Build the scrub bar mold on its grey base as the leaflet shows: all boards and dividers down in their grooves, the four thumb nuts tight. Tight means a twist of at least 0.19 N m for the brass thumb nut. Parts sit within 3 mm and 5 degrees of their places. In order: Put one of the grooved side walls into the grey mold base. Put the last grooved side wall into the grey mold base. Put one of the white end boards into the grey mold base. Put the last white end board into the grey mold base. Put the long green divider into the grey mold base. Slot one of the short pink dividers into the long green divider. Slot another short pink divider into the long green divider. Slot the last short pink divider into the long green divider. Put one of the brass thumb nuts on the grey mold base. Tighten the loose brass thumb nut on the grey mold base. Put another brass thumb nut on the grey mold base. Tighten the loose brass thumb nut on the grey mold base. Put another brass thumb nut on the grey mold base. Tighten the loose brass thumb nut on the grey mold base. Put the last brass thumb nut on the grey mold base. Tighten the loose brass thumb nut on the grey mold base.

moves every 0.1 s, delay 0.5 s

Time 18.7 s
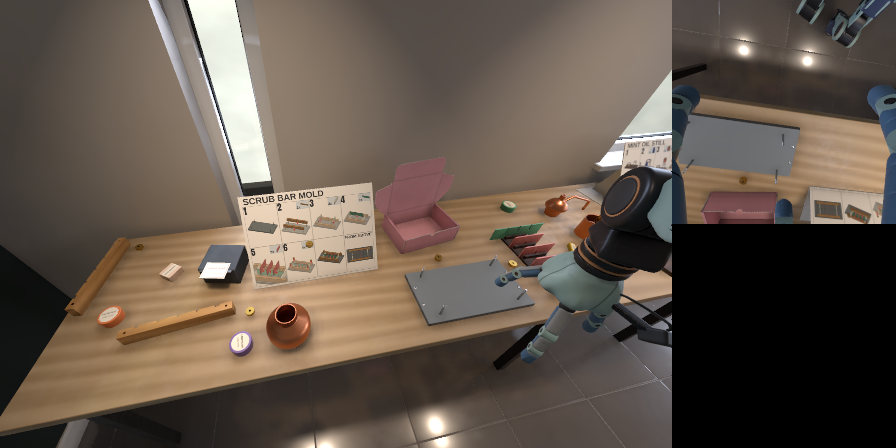C542 R590605306500600500402500518142t500418647i571541647m429541647e554510233 E510542

hold
R500501500
Re501495502
R500501500e502490504
Re503486506
Re504484507
Re504482508
Re504482508
R500500500e504484507
Re503488506
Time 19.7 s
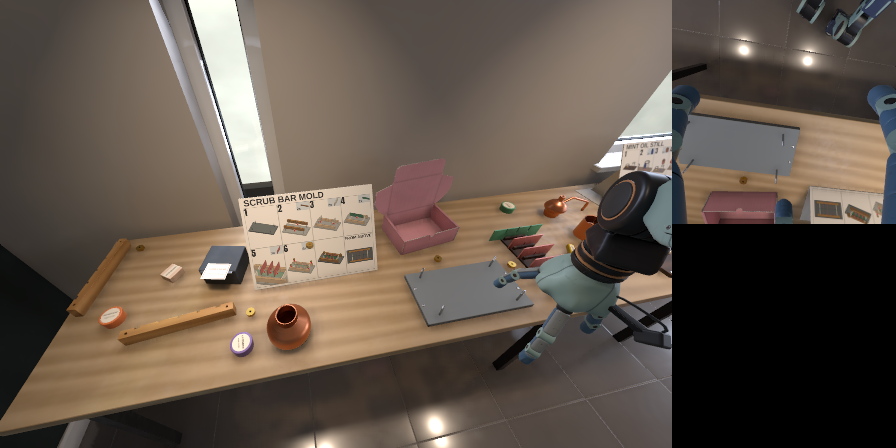C542 R590608306500600501402500518142t500418647i571541647m429541647e554510234 E510542

R500499500
hold
hold
hold
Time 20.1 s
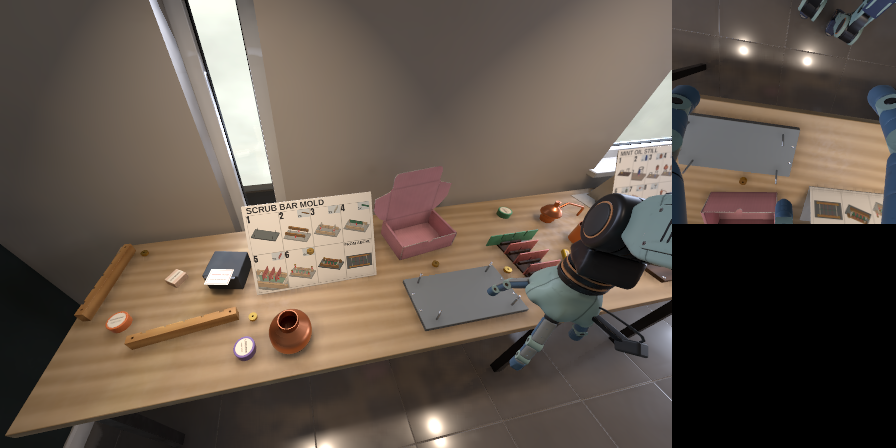C542 R590616306500600500402500518142t500418647i571541647m429541647e556511238 E510542

hold
R500500500
E510502
E534508
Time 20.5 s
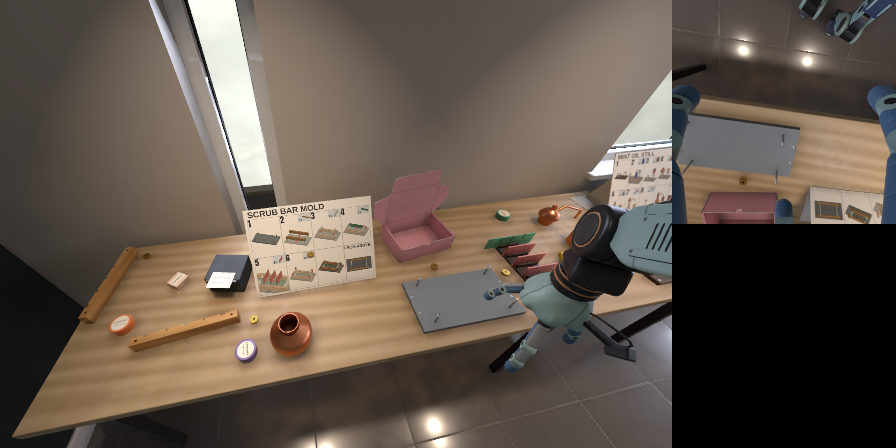C542 R590619306500600500402500518142t500418647i571541647m429541647e557511239 E510542

E568515
E599522
E619526
E622527
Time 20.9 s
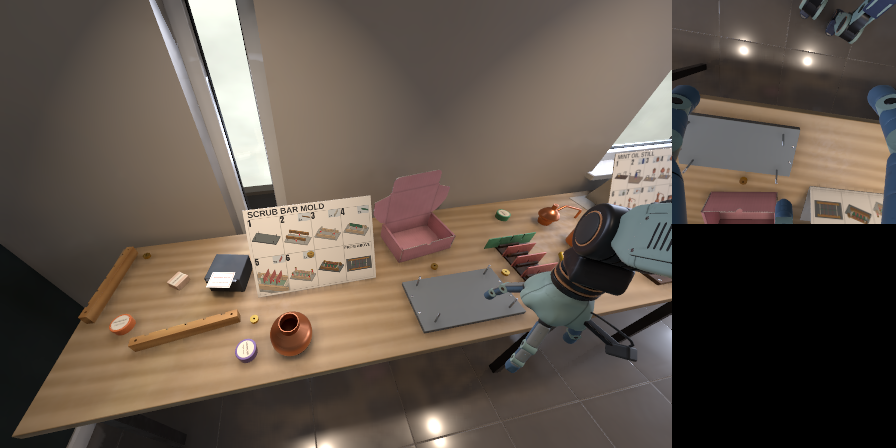C542 R590619306500600500402500518142t500418647i571541647m429541647e557511239 E510542

E607524
E577517
hold
hold
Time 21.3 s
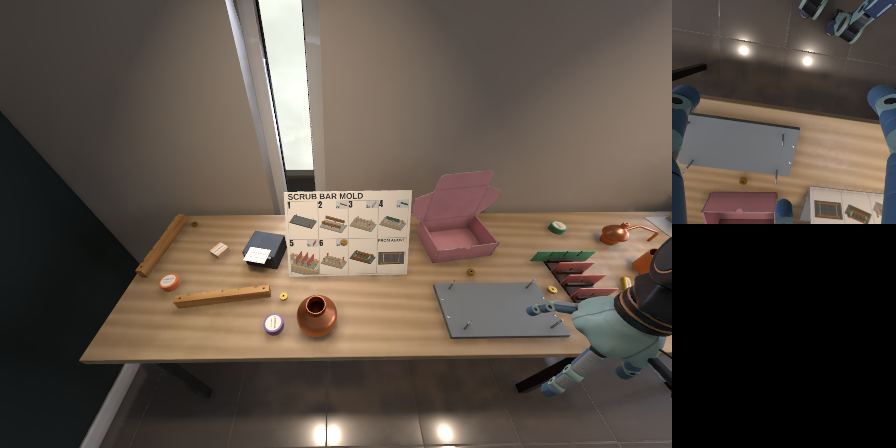C545 R606618284500600500408500540142t500418647i571541647m429541647e557510226 E524545

hold
hold
hold
hold
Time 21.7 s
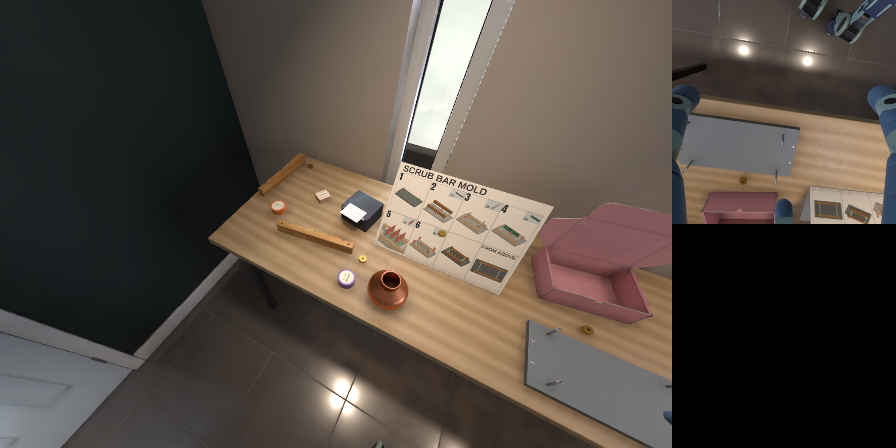C551 R618616230500600500438500578142t500418647i571541647m429541647e549508202 E551551

hold
E493500
E472499
E440498
E408496
E384495
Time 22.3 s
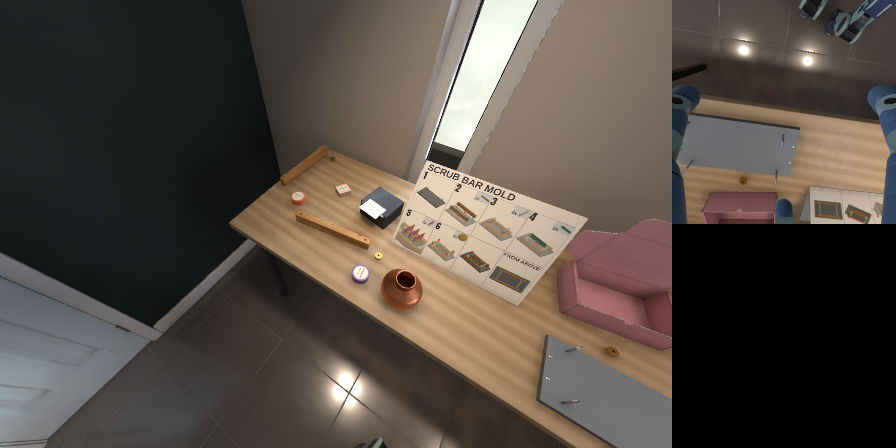C552 R618615223500600500443500582142t500418647i571541647m429541647e547508199 E555552

E375495
E382495
E407496
E442497
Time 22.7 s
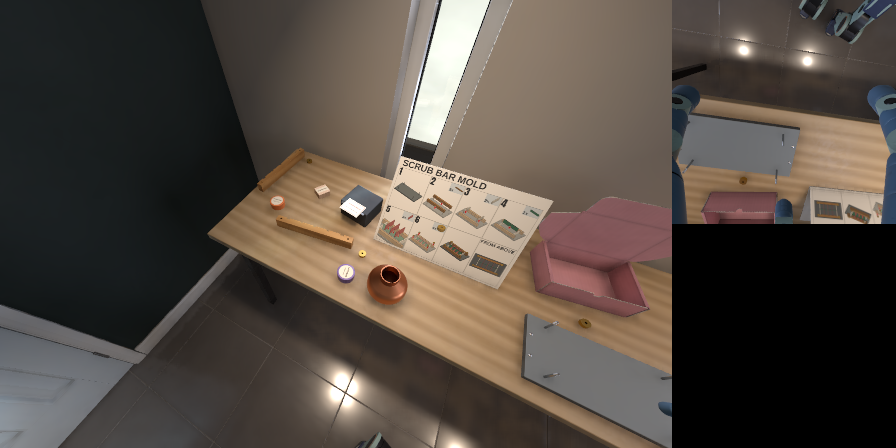C552 R618616241500600500431500572142t500418647i571541647m429541647e551508206 E546552

hold
hold
hold
hold
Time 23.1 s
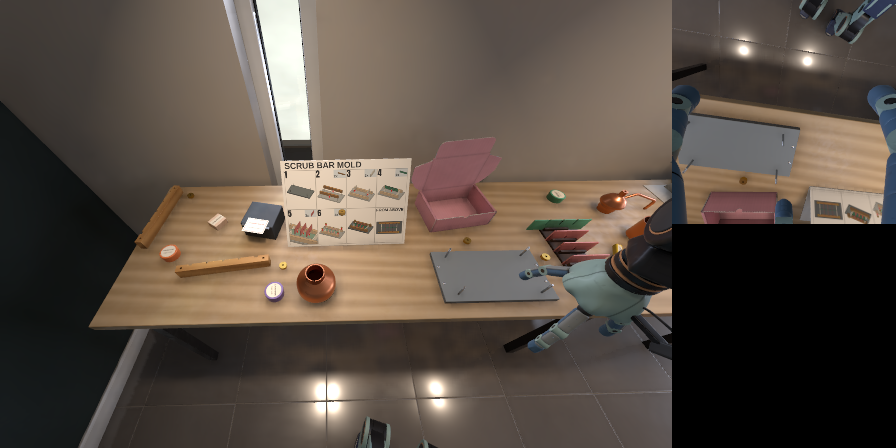C550 R598616298500600500404500528142t500418647i571541647m429541647e557508235 E516550

hold
hold
R491503502500504500500t500504500i496498500m504498500
R480506505500509500500t500512500i490494500m510494500
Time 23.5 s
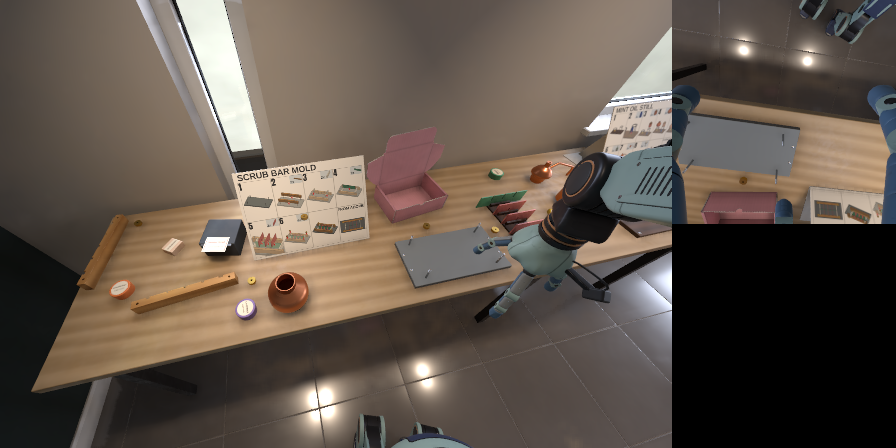C550 R588616311500600500401500514142t500418647i571541647m429541647e556508243 E508550

R469509508500514500500i490494500m510494500
R460512510500519500500t500509499i491495499m509495499
R456514511500521500500t500506500i491495500m509495500
R455514511500521501500t500506500i491495500m509495500
R454514511501521501500t500506500i496498500m504498500
R454514511501521501500t500507500i496498500m504498500
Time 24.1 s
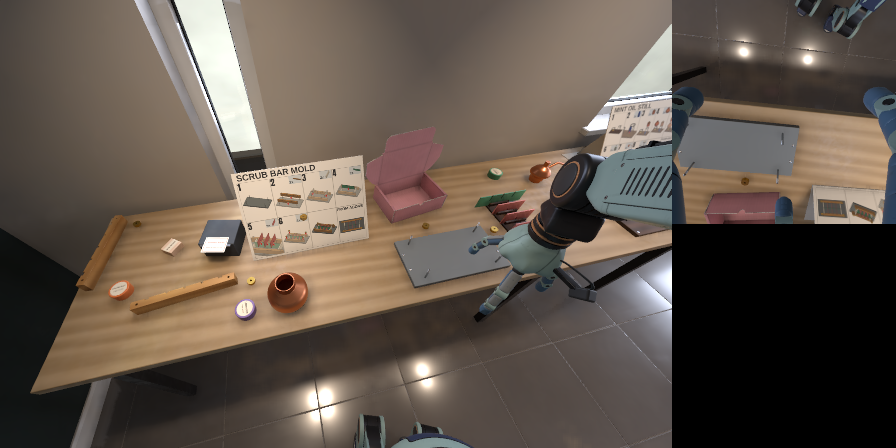C550 R583617312500600500402500521136t500424647i566538647m434538647e556508243 E508550

R454514511500521501500t500498500i497498500m503498500
R455514511500521501500t500506501i484491500m516491500
R455514511501521501500t500503500i499499500m501499500
R455514511501521501500t500505500i498499500m502499500
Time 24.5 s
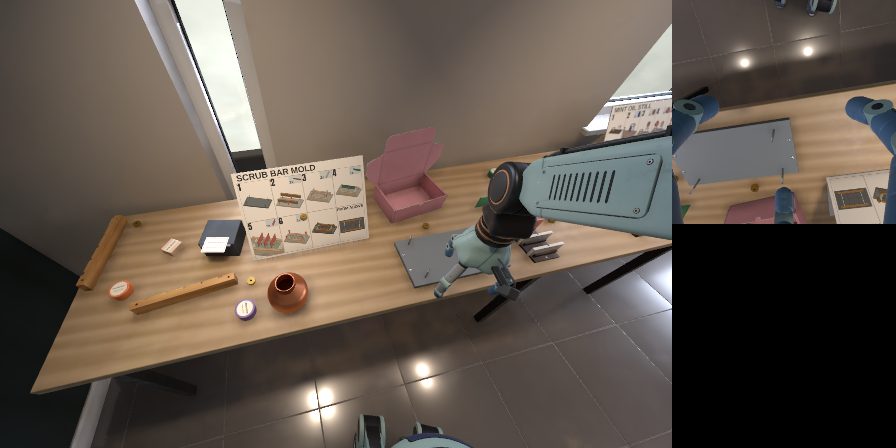C550 R565623317501600500413501549111t500434647i554531647m446531647e555509247 E508550

R455514511500521501500t500501499i507504499m493504499
R454514512500521501500
R455513511501521501500
R455513511501521501500i501501500m499501500
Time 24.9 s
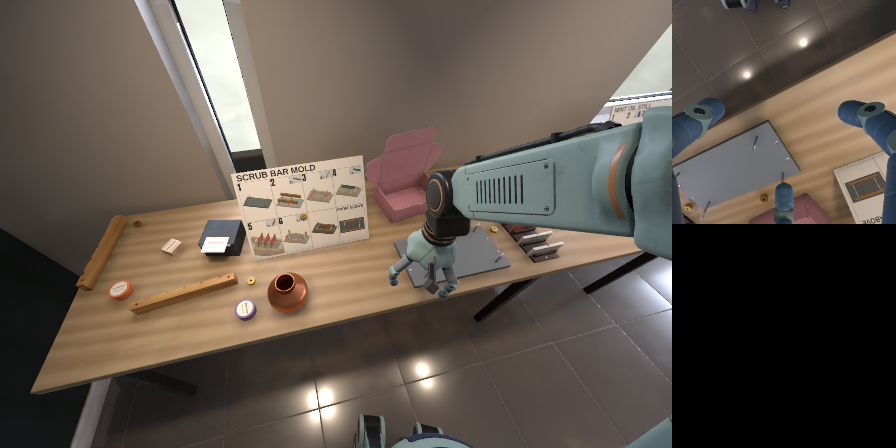C550 R545629322501600500433501574098t500438647i547527647m453527647e552511254 E508550

R456514511500521501500
R457514511500520501500
R465511509500516501500
R476507506501511501500
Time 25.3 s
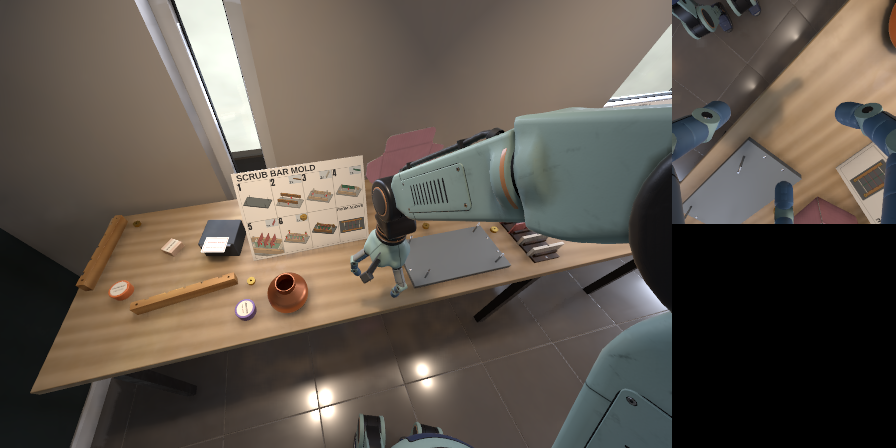C550 R525635326501600500460501592097t500443646i549528646m451528646e546515264 E508550

R487504503501506501500
hold
hold
hold
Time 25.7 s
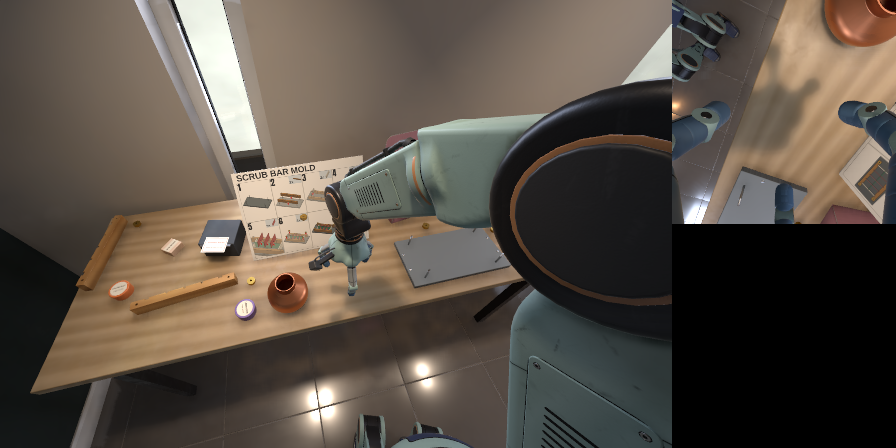C550 R505642331501600499491501600099t500443646i550529646m450529646e536521273 E508550

B500501500
B501504501
B501509502
B501515504
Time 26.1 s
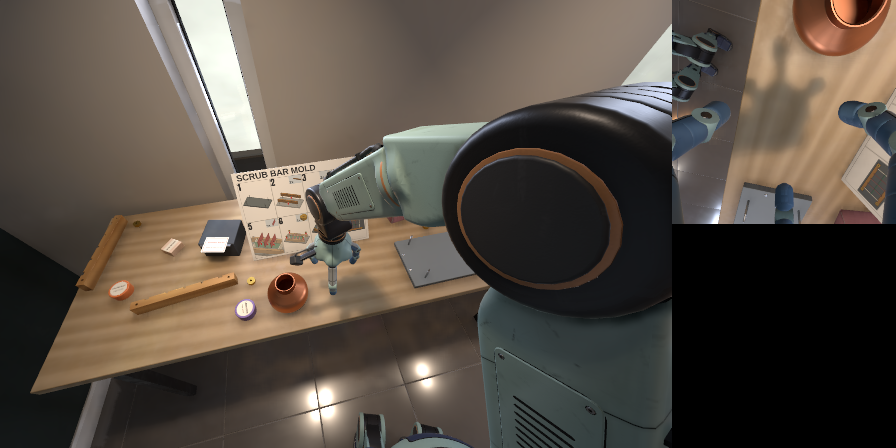C550 R498644333500600500501500600099t500443646i550529646m450529646e533524276 E508550

B502520505
B503523506
B503527506
B503530507
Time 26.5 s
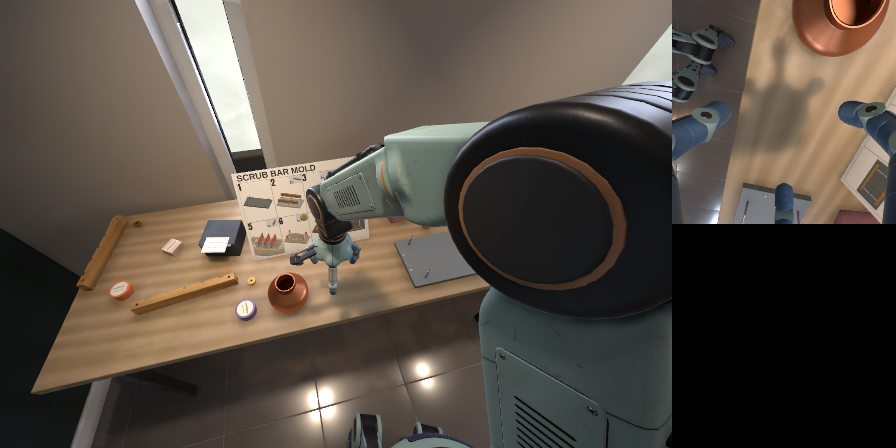C550 R498644333500600500501500600099t500443646i550529646m450529646e532524276 E508550

R499500500 B504532508
B504534508
B504536508
B504537509
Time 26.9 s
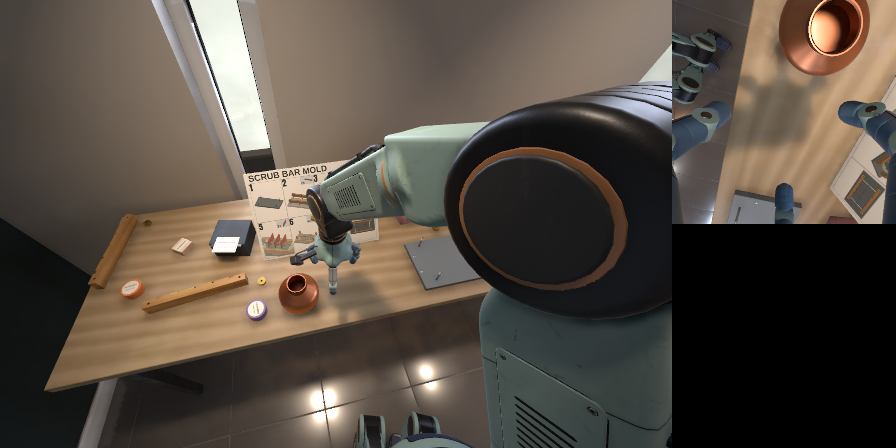C550 R498644333500600500501500600099t500443646i550529646m450529646e533524276 E508550

B504536509
B504535509
B504535508
B503533508
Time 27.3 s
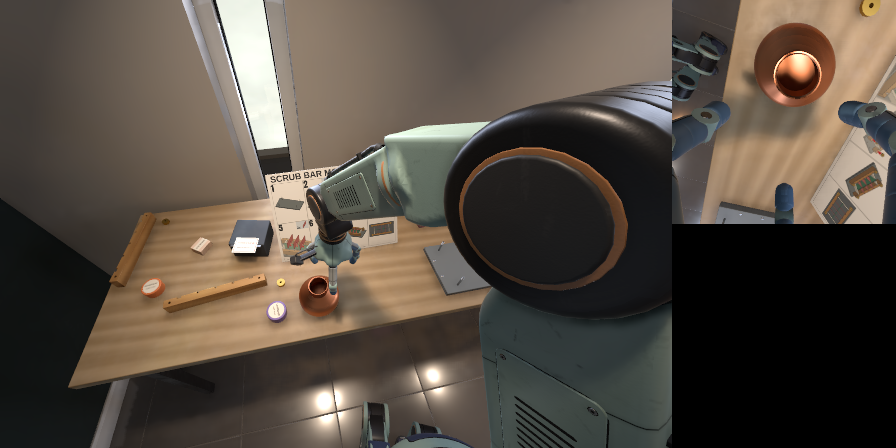C550 R498644333500600500501500600099t500443646i550529646m450529646e533524276 E508550

B503530507
B503527507
B503523506
B502519505
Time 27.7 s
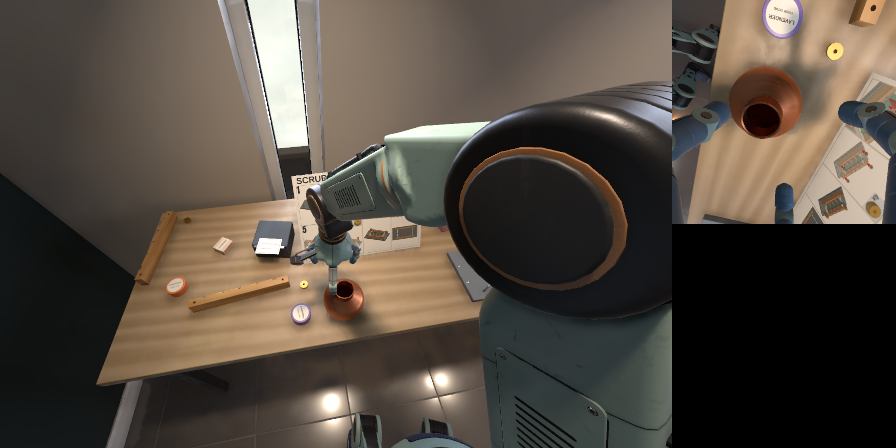C550 R498644333500600500501500600099t500443646i550529646m450529646e533524276 E508550

B502514503
B501510502
hold
hold
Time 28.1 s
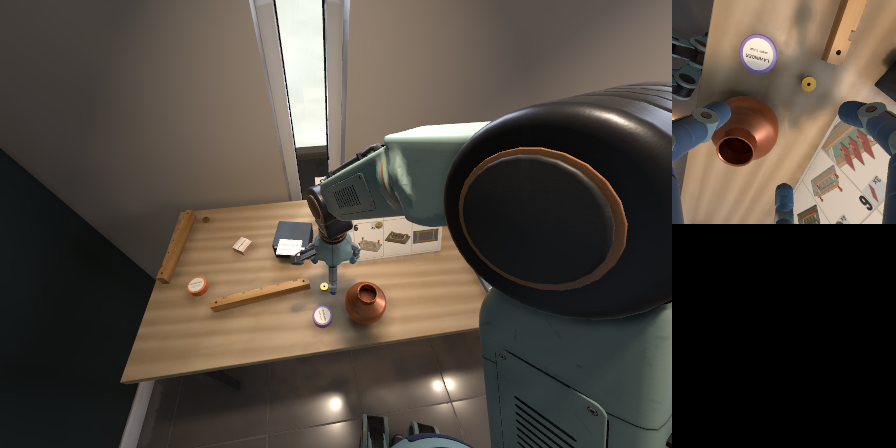C550 R498644333500600500501500600099t500443646i550529646m450529646e533524276 E508550

hold
hold
hold
R498501500
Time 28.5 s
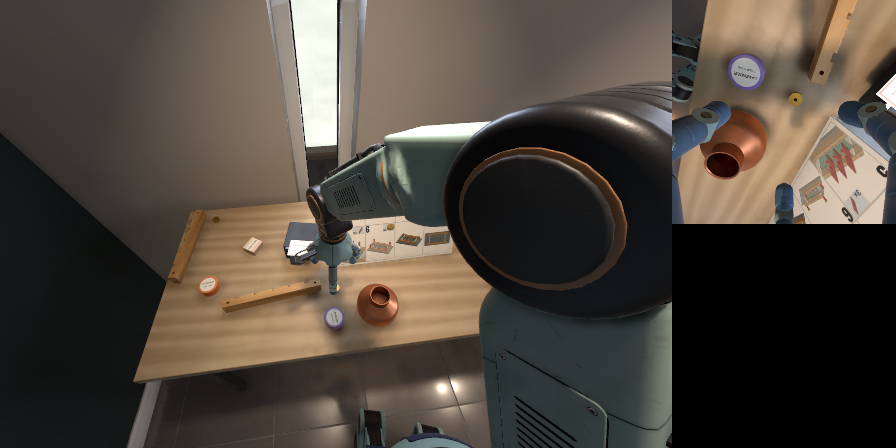C550 R498644333500600500501500600099t500443646i550529646m450529646e533524276 E508550

R491502501500499500500
R481505502500497500500
R469508504500495500500
R460511505500494500500
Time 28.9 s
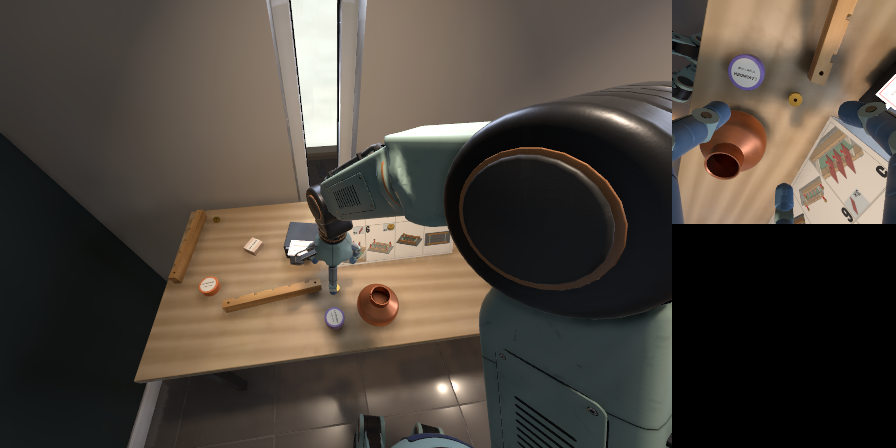C550 R498643333500600500501500600099t500443646i550529646m450529646e533524276 E508550

R456512506500493500500
R455513506500493500500
R455513505500493501500
R454512505500493501500
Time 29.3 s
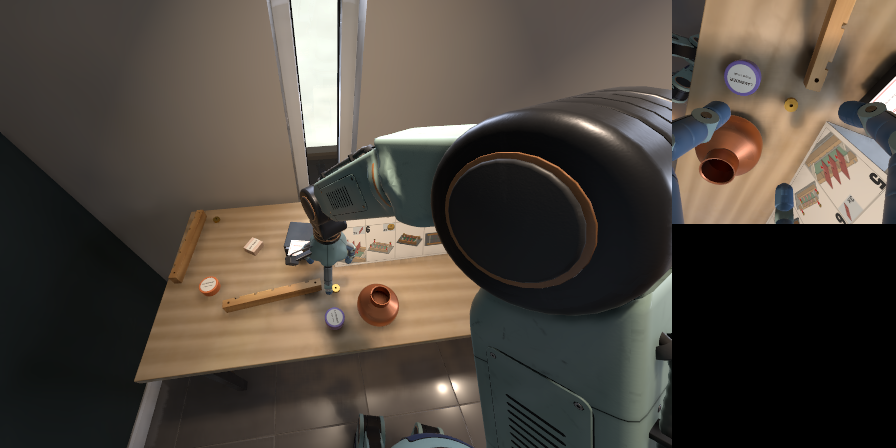C550 R494645333500600500499500600099t500443646i550529646m450529646e530525277 E508550

R454512506500493501500
R458511505501494501500
R467509504501495501500
R476506503500496501500
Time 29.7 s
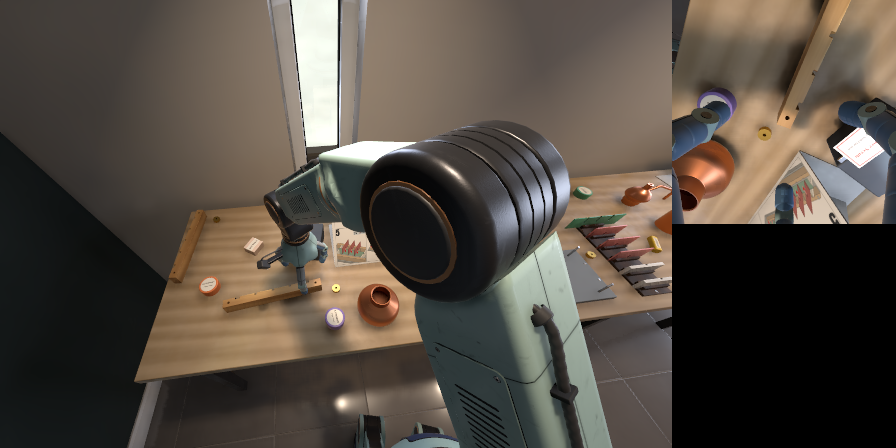C550 R476650335501600500489501599099t500443646i550529646m450529646e519533282 E508550

R488503502
hold
hold
hold
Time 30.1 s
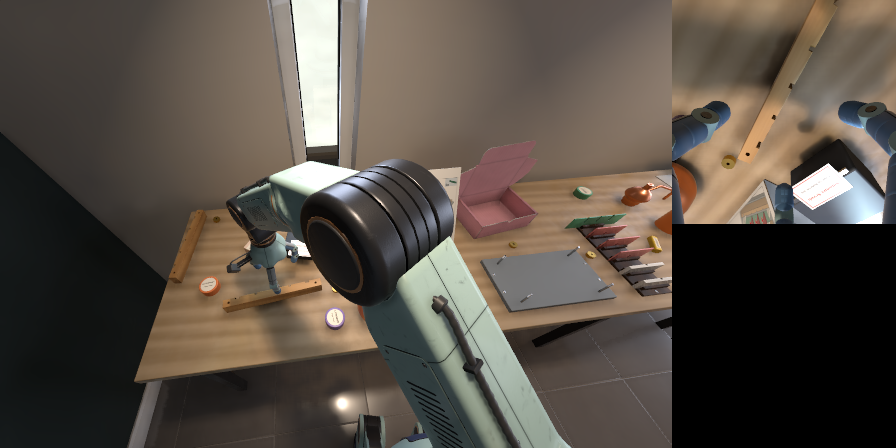C550 R456655338501600499479501598099t500443646i550529646m450529646e507544286 E508550

hold
hold
R501507498t500512500i489494500m511494500
R502515495
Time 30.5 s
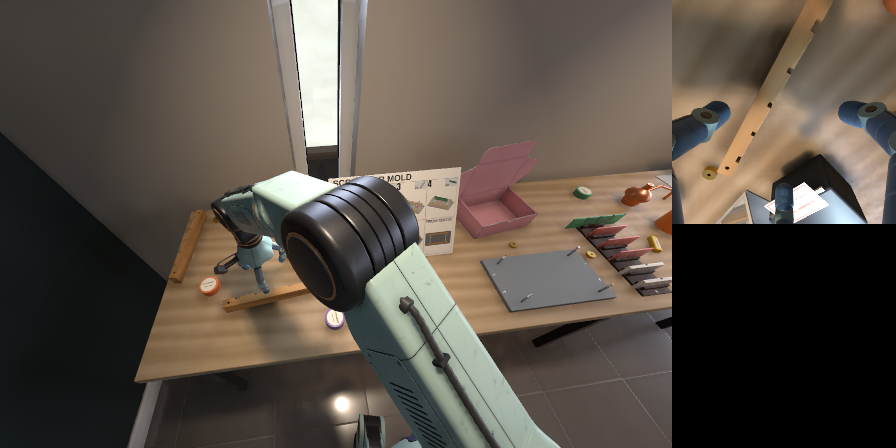C550 R449657339500600499475501597099t500443646i550529646m450529646e503549287 E508550

R504523493t500510500i490494500m510494500
R505527492t500501500i497498500m503498500
R504524493500499500500t500510499i487492498m513492498
R503518494t500504500i496497500m504497500
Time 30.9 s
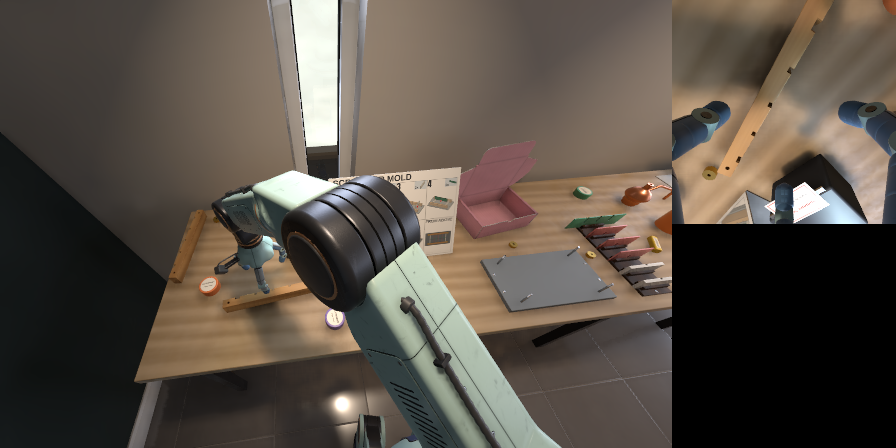C550 R450657338500600499475500597098t500443646i549529646m451529646e503549287 E508550

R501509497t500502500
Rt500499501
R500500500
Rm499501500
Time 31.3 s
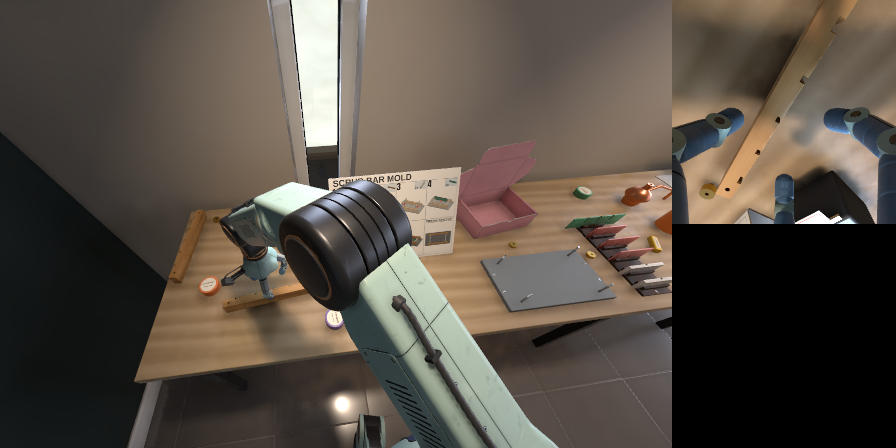C550 R451667335500600499475501597074t500455646i539523646m461523646e502551288 E508550

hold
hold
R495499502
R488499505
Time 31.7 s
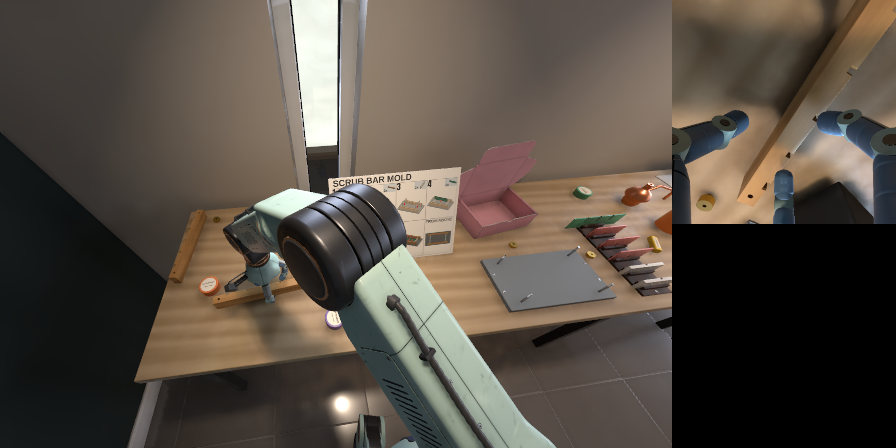C550 R452671334500600499475501597064t500459647i534520646m466520646e501553288 E508550

R481500507
R477501509
R478500509
R483500506
R491500503501500500500
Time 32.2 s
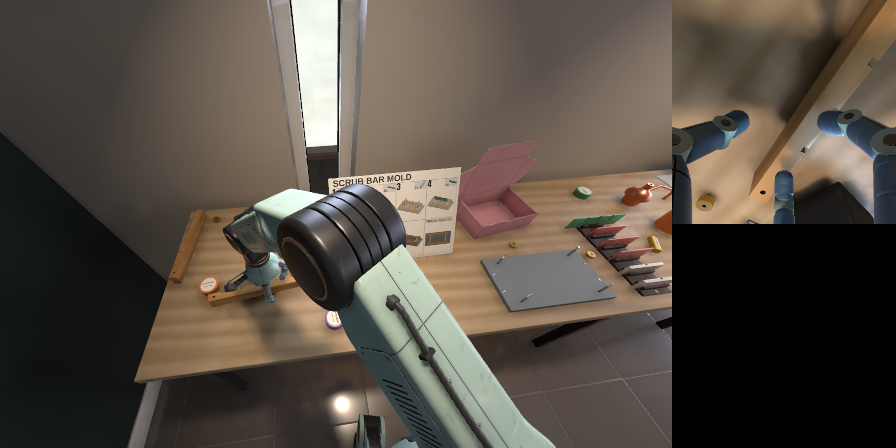C550 R451671335500600499475500597065t500459647i534520646m465520646e501553288 E508550

hold
hold
hold
R500506500
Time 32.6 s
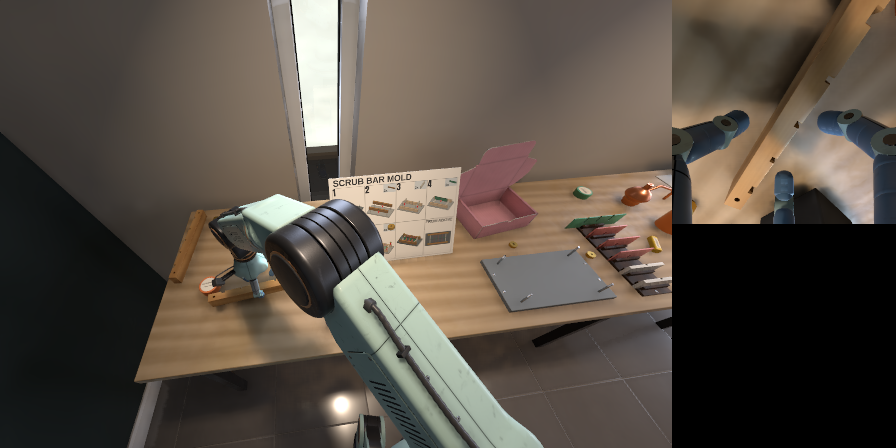C550 R442671338500600499475501597065t500459647i534520646m465520646e496560289 E508550

R501512500
R501516500
R500517500
R500516500
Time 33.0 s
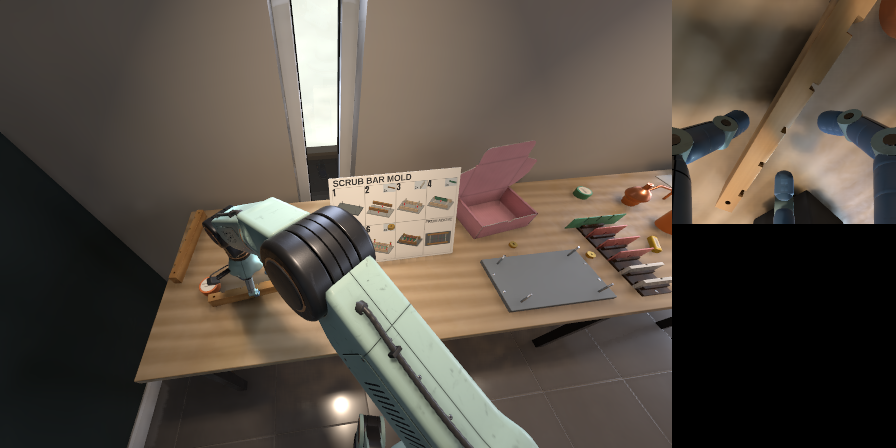C550 R440671339500600500475500597065t500459647i535520646m465520646e495562289 E508550

R500513500
R500508500
hold
hold
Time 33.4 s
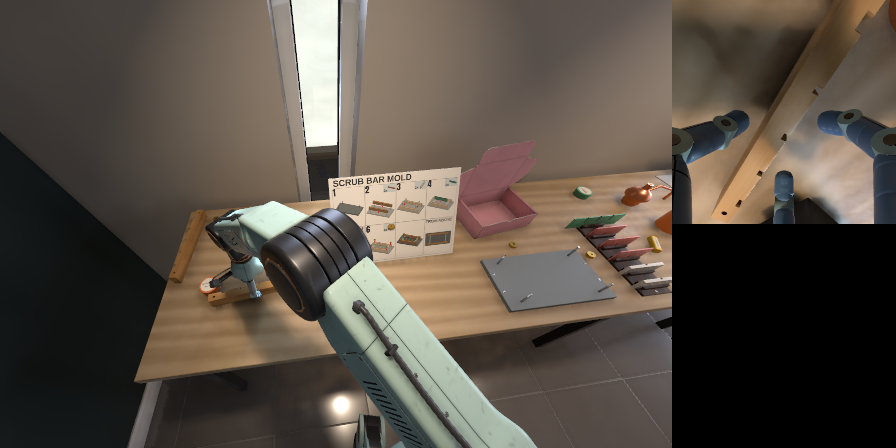C550 R440675339500600500475500597065t500459647i535520646m465520646e494564290 E508550

Rt500507500i495497500m505497500
Rt500513500i490494500m510494500
Rt500513500i490494500m510494500
Rt500513499i490494500m510494500
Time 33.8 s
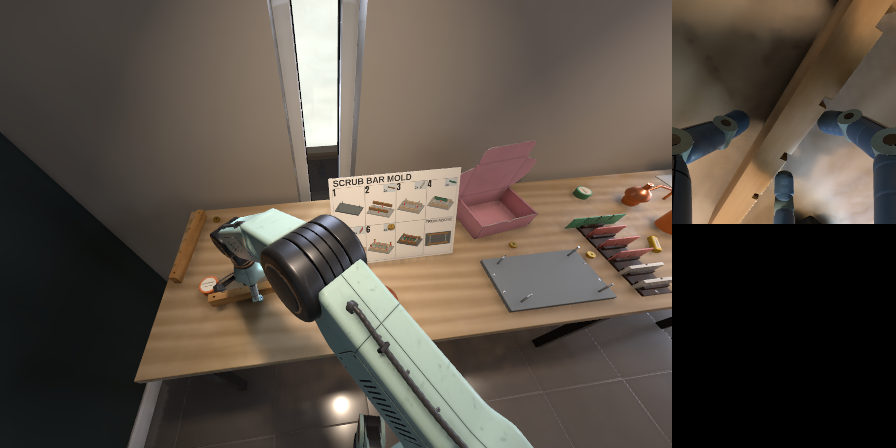C550 R440681339500600500475500597065t500459647i535520646m465520646e493568291 E508550

Rt500506500i496498500m509495500
Rt500501500i496498500m504498500
Rt500502500i499499500m500499500
Rt500506498i495497498m503497498
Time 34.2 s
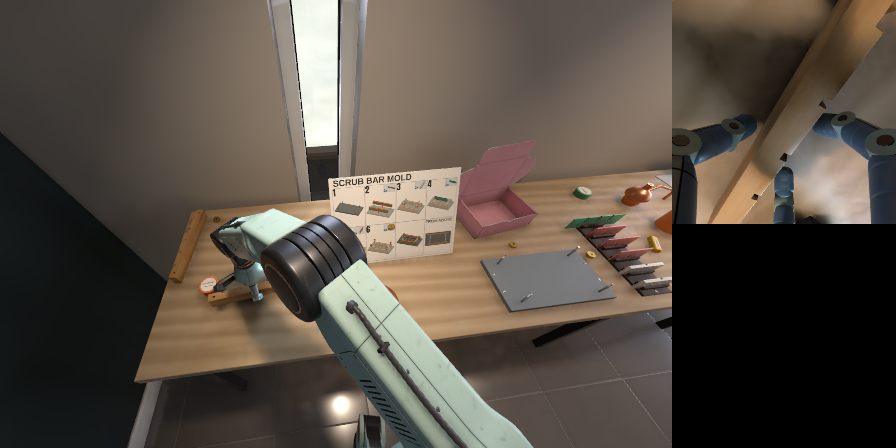C550 R440681339500600500475500597049t500468647i528516647m471517647e493568291 E508550

Rt500509497i492495497m507495497
Ri493495497
Rt500509497i495494498
Rm503495498
Rt500508497i498494498
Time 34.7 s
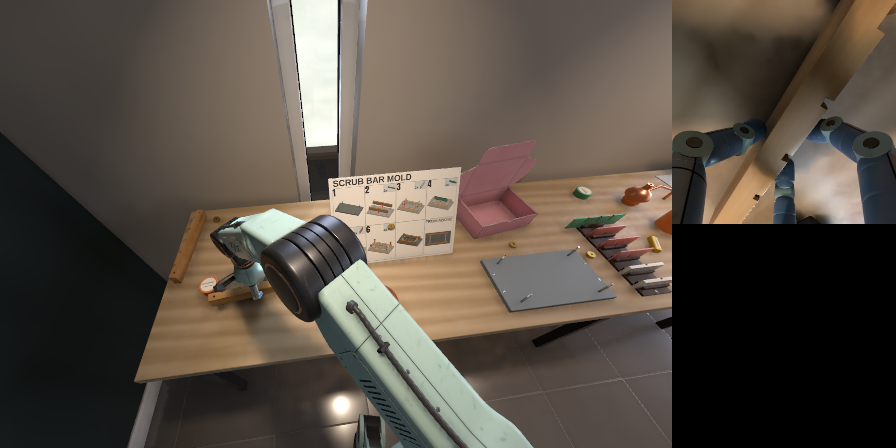C550 R440681339500600500475500597034t500475647i522513647m479513647e493568291 E508550

Rm502494498
hold
R500498500
R500489500
R500477500
R501464500i495496498m505496498
R503455500
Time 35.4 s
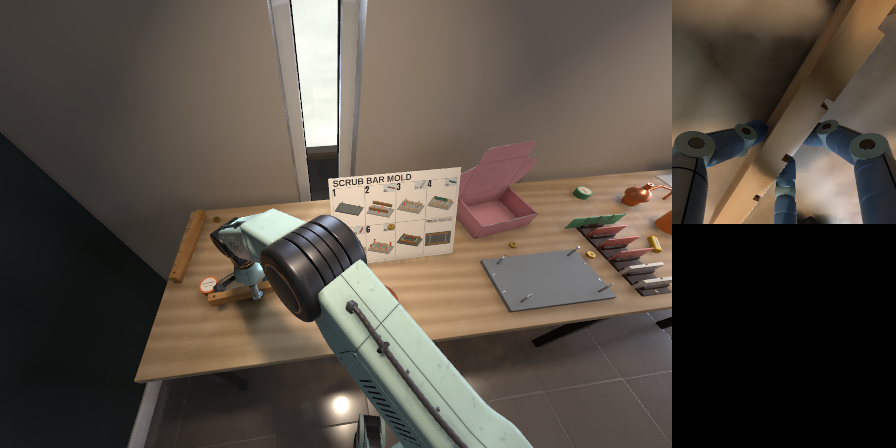C550 R440681339500600500475500597028t500476647i518512645m482512645e493568291 E508550

R513455503
R526464507499501500500
R538476511
R546488512
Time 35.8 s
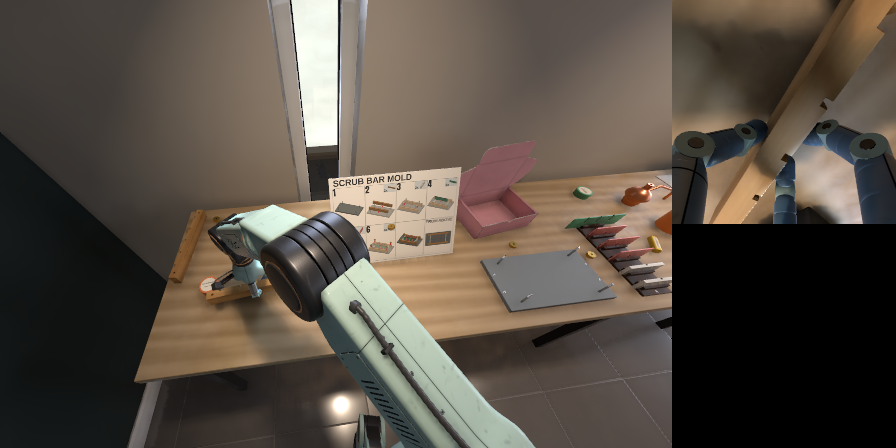C550 R440676339500600500475500597028t500476647i518512645m482512645e494565290 E508550

R549496513500501499500
R549499513
R549500513i498495498m502495498
R549501513
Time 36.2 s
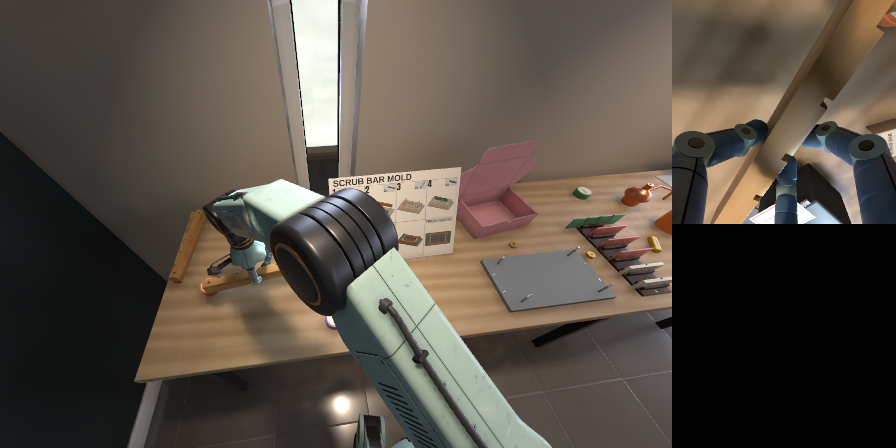C550 R446658341500600500475500597026t500476647i516512645m484512645e501552288 E508550

R550501513500501500500
R550500514
R550500514
R548500513500501499500
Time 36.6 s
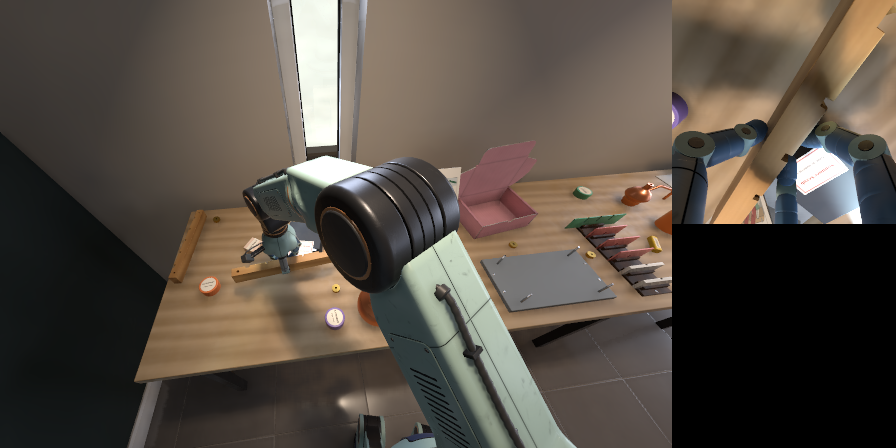C550 R467655346500600500476500597026t500476647i516512645m484512645e513544289 E508550

R548500512
R550501513
R549500514i499495499m501494499
R548500513500501500500
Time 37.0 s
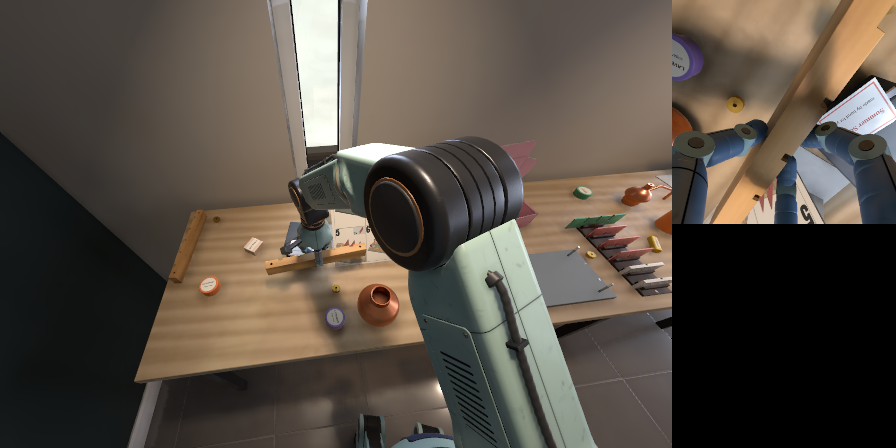C550 R489656352499600500477500597026t500476647i516512645m484512645e524540291 E508550

R549500513
R549500513i497496498m503496498
R549500512500501499500
R549500511
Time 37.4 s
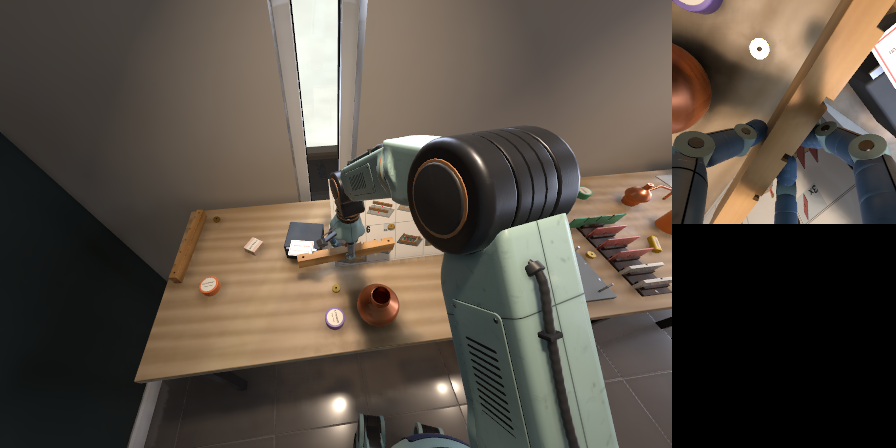C550 R510656358500600500478500598026t500476647i516512645m484512645e534539294 E508550

R550500507
R550500503
R550500499
R550500496500501499500
